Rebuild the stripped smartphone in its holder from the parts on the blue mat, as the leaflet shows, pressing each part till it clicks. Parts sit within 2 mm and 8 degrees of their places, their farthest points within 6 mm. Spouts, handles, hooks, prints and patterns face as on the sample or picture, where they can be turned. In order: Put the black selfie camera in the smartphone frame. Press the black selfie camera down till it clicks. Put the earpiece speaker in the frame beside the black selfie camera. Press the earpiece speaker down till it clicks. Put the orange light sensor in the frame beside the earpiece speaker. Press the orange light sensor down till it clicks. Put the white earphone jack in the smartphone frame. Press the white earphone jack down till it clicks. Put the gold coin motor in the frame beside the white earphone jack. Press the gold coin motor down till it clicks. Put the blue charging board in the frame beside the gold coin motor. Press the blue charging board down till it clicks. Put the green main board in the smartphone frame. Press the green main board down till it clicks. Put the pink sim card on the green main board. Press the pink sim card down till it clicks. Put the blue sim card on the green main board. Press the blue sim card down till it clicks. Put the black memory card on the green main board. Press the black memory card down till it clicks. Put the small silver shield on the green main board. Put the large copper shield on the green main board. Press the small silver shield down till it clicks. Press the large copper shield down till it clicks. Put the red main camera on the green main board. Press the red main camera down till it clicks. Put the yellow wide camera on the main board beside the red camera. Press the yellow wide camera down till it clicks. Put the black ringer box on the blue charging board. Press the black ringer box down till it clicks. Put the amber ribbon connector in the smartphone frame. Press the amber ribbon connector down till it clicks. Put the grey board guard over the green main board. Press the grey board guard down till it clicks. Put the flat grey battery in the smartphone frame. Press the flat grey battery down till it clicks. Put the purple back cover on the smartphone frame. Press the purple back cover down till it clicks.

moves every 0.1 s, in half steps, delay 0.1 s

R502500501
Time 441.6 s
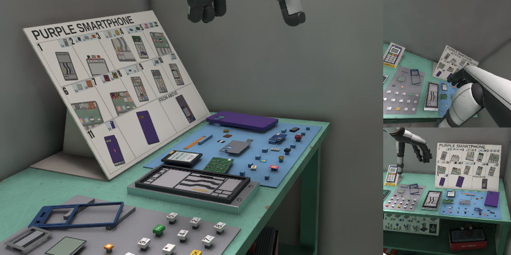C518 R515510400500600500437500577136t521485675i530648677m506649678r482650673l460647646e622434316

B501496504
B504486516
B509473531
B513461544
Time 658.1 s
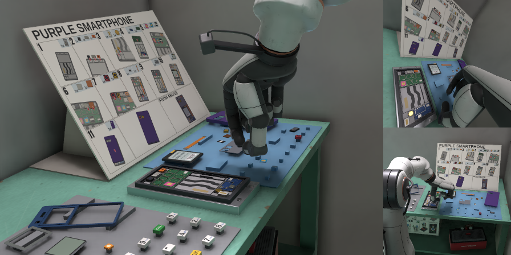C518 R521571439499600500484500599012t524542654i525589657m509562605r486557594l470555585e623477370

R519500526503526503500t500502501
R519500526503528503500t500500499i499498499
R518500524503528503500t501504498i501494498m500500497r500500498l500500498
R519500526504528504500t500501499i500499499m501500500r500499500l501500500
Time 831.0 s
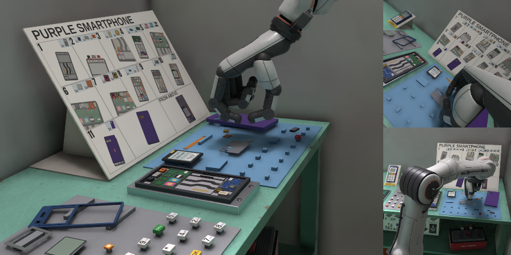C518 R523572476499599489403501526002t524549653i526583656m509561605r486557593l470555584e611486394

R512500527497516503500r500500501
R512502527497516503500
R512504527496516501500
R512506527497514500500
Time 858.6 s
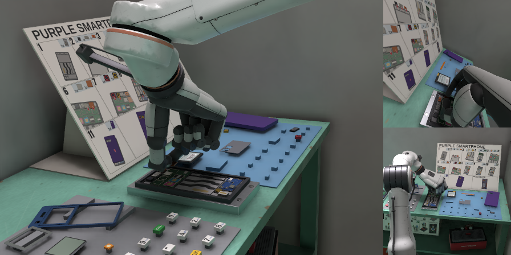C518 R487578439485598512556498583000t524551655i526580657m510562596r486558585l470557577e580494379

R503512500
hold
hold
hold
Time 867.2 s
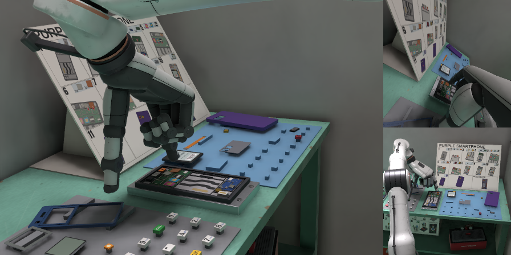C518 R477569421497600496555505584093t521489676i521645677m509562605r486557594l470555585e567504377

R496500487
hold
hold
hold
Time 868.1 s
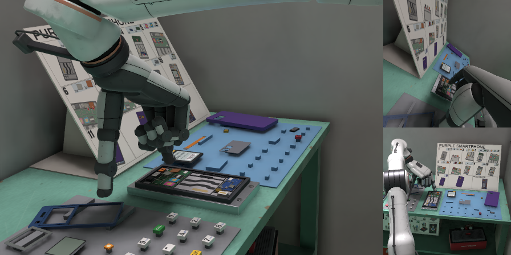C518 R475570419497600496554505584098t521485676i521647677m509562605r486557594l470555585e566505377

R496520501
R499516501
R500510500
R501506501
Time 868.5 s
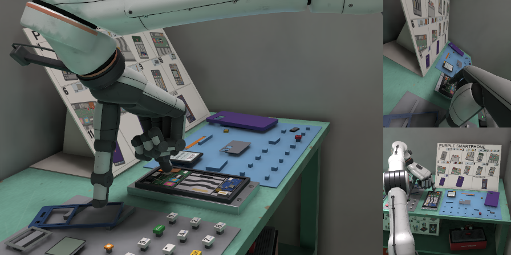C518 R474574419498600496554505584099t521485675i521647677m509562605r486557594l470555585e564506377

hold
hold
R503498500499500501500i500502499
hold
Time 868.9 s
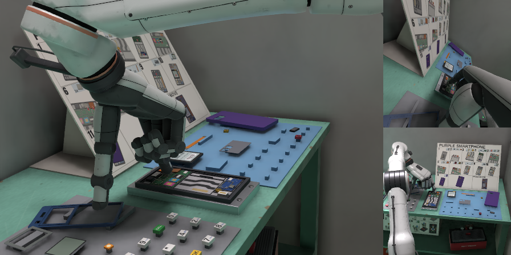C518 R474575419497600496554505584099t521485675i521647677m509562605r486557594l470555585e564506377

Ri500503499
hold
hold
R507500499500492500500i501503499
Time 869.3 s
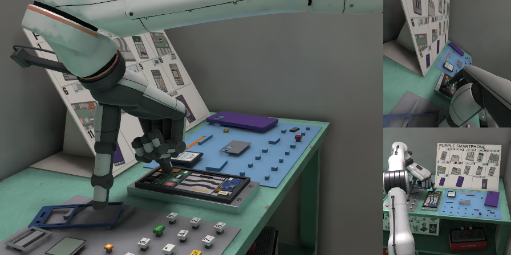C518 R474575419497600496554505584099t521485675i521649676m509562605r486557594l470555585e565506377

R513498496500484500500
R516496493499480501500
R516498493499478501500
R514498495500480500500i500501500
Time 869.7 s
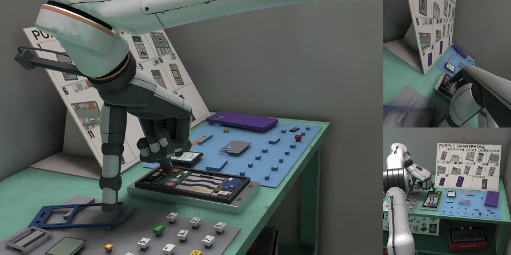C518 R477575418498600495542505591100t521484675i522649676m509562605r486557594l470555585e571500376

R514498495500482500500
R510498496499488501500
R504496499
R501492501
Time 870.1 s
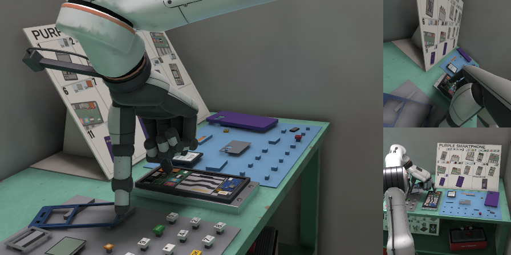C518 R478575417498600495533505594100t521484675i522650676m509562605r486557594l470555585e575497375

R501486501i499499500
R507478499
R511474497i500499501
R511480497
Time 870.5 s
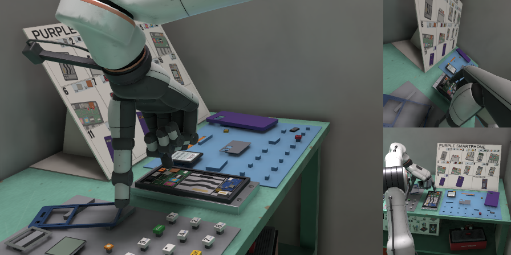C518 R479571417498600495534506594100t521485675i521649676m509562605r486557594l470555585e576497375

R510490499
hold
hold
Rt500502501i500497501
Rt500504501i500496501r500500499
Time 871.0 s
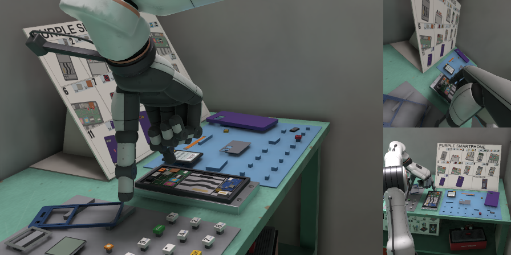C518 R480570416498600495534506594099t521485675i522647677m509562605r486557594l470555585e578495375

Rt500516504i500484504m500500497r500500497l500501497
Rt500505502i500497501m500499500r500500499l500501500
Rt500498500i499507498m500500501r500500501l500500501
hold
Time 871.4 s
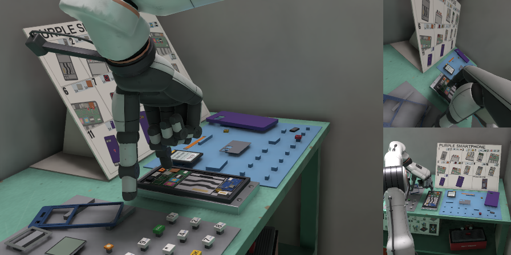C518 R480569416498600495534506594082t522495678i522635680m509562604r486557592l470556583e577496375

hold
hold
hold
R510498499500486500500
R520498498500474500500
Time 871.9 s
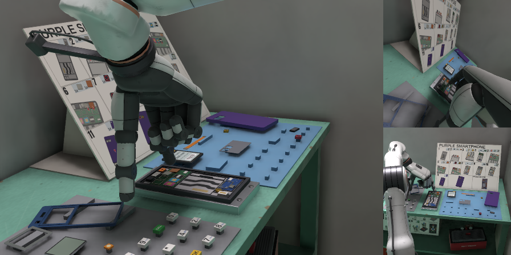C518 R480569416498600495534506594094t522488676i521645677m509562606r486557594l470555585e577496375

R526498498501468501500
R525498501501466501500
R525498501500466500500
R527496502500464500500
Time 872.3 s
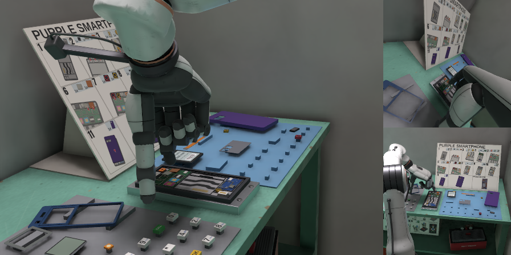C518 R484570416499600495511505599094t522488676i521645677m509562606r486557594l470555585e588490374

R527496505500464500500
R525496506499466501500
R527498508499466501500
R525498509501466501500
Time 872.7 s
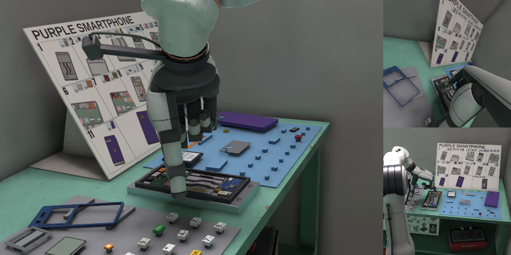C518 R490570417501600495484505599094t521488676i521645677m509562606r486557594l470555585e600485373

R524498510501468501500
R524498513499468501500
R524496513499466501500
R522496515501466501500
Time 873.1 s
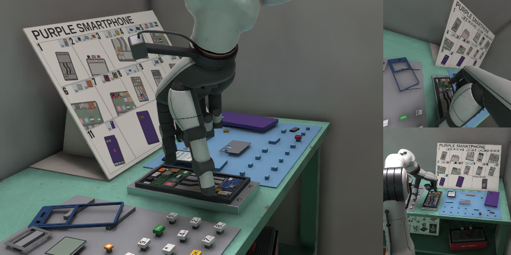C518 R495570420503600495456506589094t521488676i521645677m509562606r486557594l470555585e613482372

R521498516501468501500
R517498515500474500500
R510498510499484501500
hold
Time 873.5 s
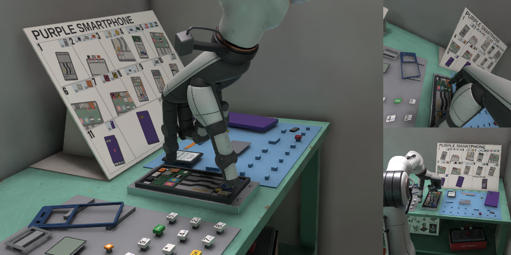C518 R499570422504600496438505578094t521488676i521645677m509562606r486557594l470555585e617481372

hold
hold
hold
R496512493t500496499i501504499
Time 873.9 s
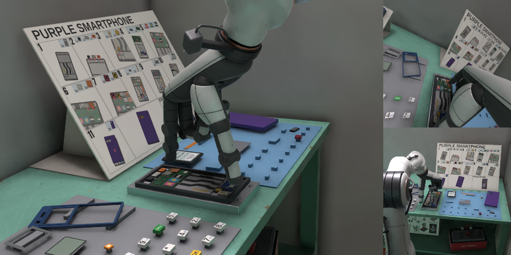C518 R499570423503600496436505577094t521488676i521645677m509562606r486557594l470555585e618481372

R492524488
R495524491
R499514496500500500500
R501506499
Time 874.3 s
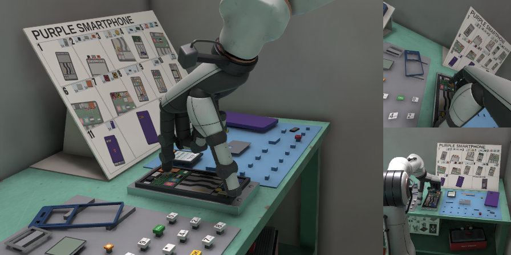C518 R498574421503600496436505577099t521484675i522647677m509562606r486557594l470555585e616481372

hold
R501500501
Ri499501499
Ri499502499
hold
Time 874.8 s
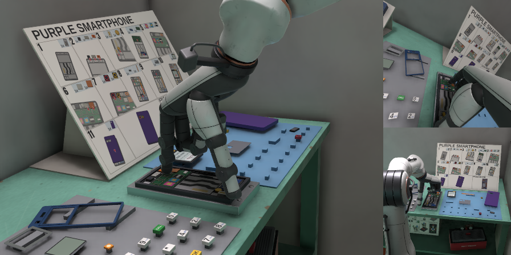C518 R498574421503600496436505577099t521484675i522646677m509562606r486557594l470555585e616481372

R503500500
Ri500505498
hold
R506500503499494499500i500505498
R508500506500488500500i500506498
R508500509500484500500
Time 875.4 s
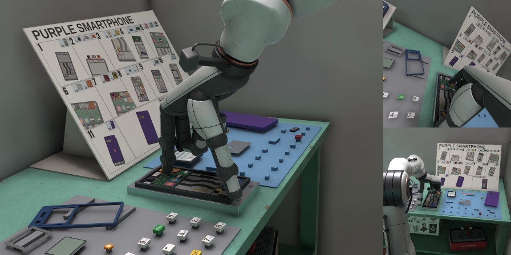C518 R498574421504600496434505575099t521484675i521646677m509562606r486557594l470555585e617481372

R510498510500482500500
R511498512500482500500
R510498510499482501500i500499500
R510500510497482500500i500497501
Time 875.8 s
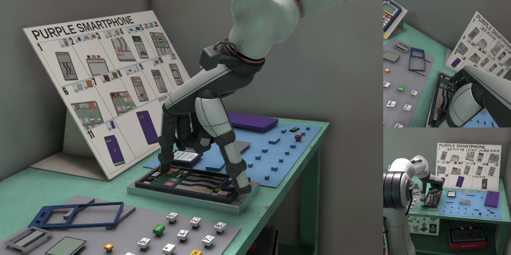C518 R500574423504600497425505566102t521484675i521652675m509562606r486557594l470555585e619481372

R510498510500482500500
R507498507500488500500i500497501
R503498503
R501494501
